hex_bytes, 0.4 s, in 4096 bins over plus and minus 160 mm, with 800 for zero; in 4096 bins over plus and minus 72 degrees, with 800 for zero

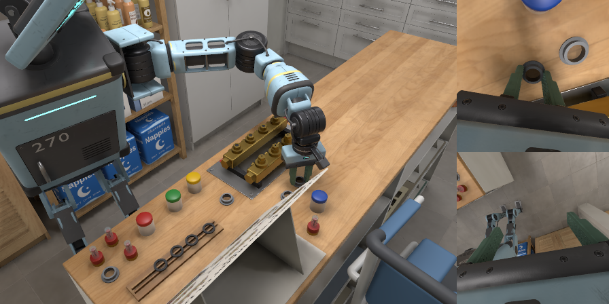R -647 419 370, 0 100 0, -80 0 -59, 110. L 187 747 740, 0 100 1, -98 0 -19, 32. Base. Camera 763, -2 65 76, 100 3 0

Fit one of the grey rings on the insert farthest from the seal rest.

8008008008008008000007BE7F364C8008007E4FF6800800800
